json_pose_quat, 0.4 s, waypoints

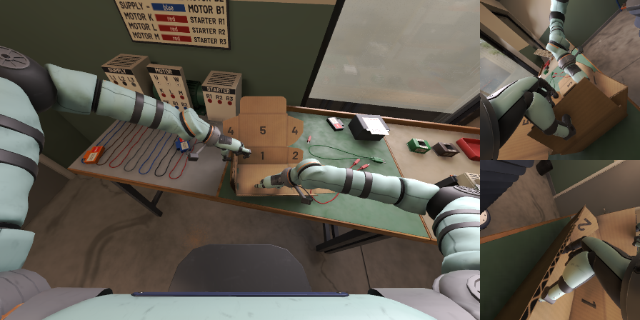R 392 -109 862, 35 1 -94, 0 100 0, 57, tips 13 -9 102, 13 86 105, 5 36 63. L 430 8 984, 0 -24 -97, 0 97 -24, 25, tips 14 -14 90, 13 -65 91, 5 -37 63. Base. Head 0 50. Camera 97 1 1433, 59 0 -80, 0 -100 0
{"right": {"position": [0.392, -0.109, 0.862], "rotation": [0.177, -0.002, 0.984, 0.003], "gripper": 0.057, "thumb": [0.013, -0.009, 0.102], "index": [0.013, 0.086, 0.105], "middle": [0.005, 0.036, 0.063]}, "left": {"position": [0.430, 0.008, 0.984], "rotation": [0.001, 0.002, -0.993, 0.122], "gripper": 0.025, "thumb": [0.014, -0.014, 0.090], "index": [0.013, -0.065, 0.091], "middle": [0.005, -0.037, 0.063]}, "base": [0.000, 0.000, 0.000], "head": [0.001, 0.874]}

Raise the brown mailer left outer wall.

{"right": {"position": [0.393, -0.111, 0.852], "rotation": [0.172, -0.002, 0.985, -0.003], "gripper": 0.042, "thumb": [0.017, -0.005, 0.103], "index": [0.016, 0.073, 0.107], "middle": [0.005, 0.037, 0.064]}, "left": {"position": [0.431, -0.044, 0.979], "rotation": [0.002, 0.002, -0.997, 0.078], "gripper": 0.024, "middle": [0.005, -0.036, 0.063]}}
